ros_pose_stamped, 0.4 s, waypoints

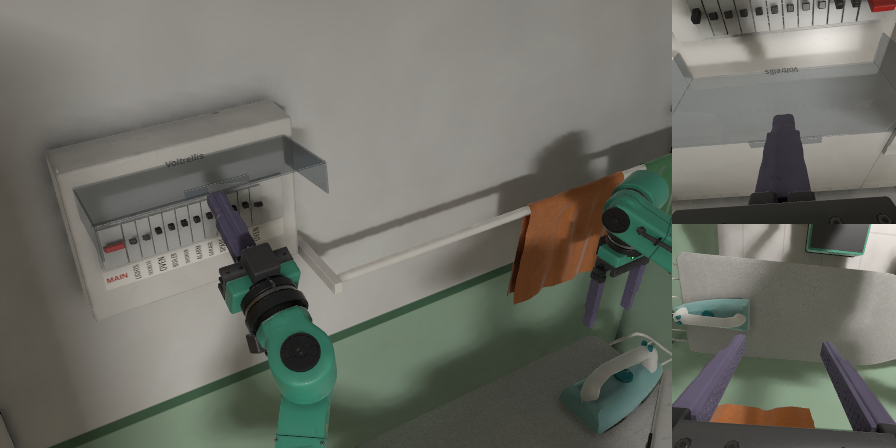R 458 -340 1318, 0 0 -100, 0 100 0, 80. L 583 280 1665, 94 0 34, 0 100 0, 0. Camera -91 497 2100, 72 -40 -56, -49 -87 -1
right_pose: {position: {x: 0.4580, y: -0.3398, z: 1.3182}, orientation: {x: 0.000, y: -1.000, z: 0.000, w: 0.001}}
right_gripper: {position: 0.0800}
left_pose: {position: {x: 0.5827, y: 0.2805, z: 1.6647}, orientation: {x: 0.000, y: 0.573, z: -0.001, w: 0.819}}
left_gripper: {position: 0.0000}

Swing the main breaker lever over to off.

right_pose: {position: {x: 0.4584, y: -0.3393, z: 1.3182}, orientation: {x: 0.000, y: -1.000, z: 0.000, w: 0.000}}
left_pose: {position: {x: 0.6232, y: 0.3789, z: 1.6177}, orientation: {x: 0.000, y: 0.573, z: -0.001, w: 0.819}}
